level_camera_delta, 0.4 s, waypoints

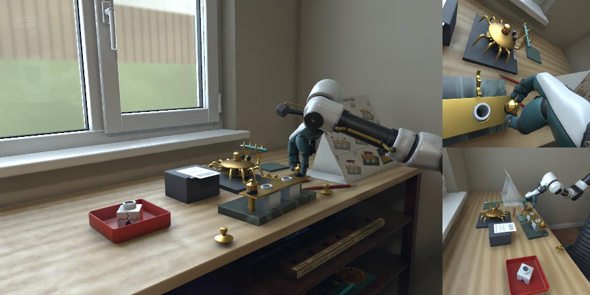R 212 230 942, 0 100 0, -21 0 98, 32, tips 15 23 125, 24 70 125, 6 70 125, -10 41 60, -22 40 55. Base. Camera 317, 0 18 98, 100 2 0

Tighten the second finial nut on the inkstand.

R499500500501396501499t500501500i500500500m500500500r500499506l501499504
